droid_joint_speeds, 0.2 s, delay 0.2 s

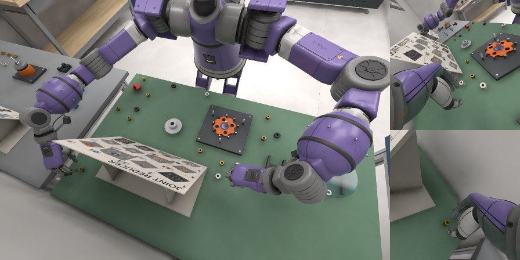R joints 88 44 -44 52 79 -64 -36, 657 -364 50, 1 0 -100, 87 50 0, 25, tips 15 27 124, 24 67 125, 6 67 126, -10 40 67. L joints 123 62 -106 85 131 -68 -77, 500 266 102, 0 0 -100, 0 100 0, 25, tips 15 -27 124, 23 -67 125, 6 -67 125, -10 -40 66. Torso joints 419. Base. Camera 662 215 696, -42 -24 -88, -36 93 -8

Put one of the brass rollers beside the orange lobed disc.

[-0.08, -0.06, 0.02, -0.10, 0.00, 0.10, -0.10, 0.85, 0.000, 0.006, 0.000, 0.000, -0.012, 0.000, 0.000, -0.017, 0.000, 0.000, 0.000, 0.000, 0.00, 0.00, 0.00, 0.00, 0.00, 0.00, 0.00, 0.74, 0.000, 0.000, 0.000, 0.000, 0.000, 0.000, 0.000, 0.000, 0.000, 0.000, 0.000, 0.000, 0.000, 0.000, 0.000, 0.00]
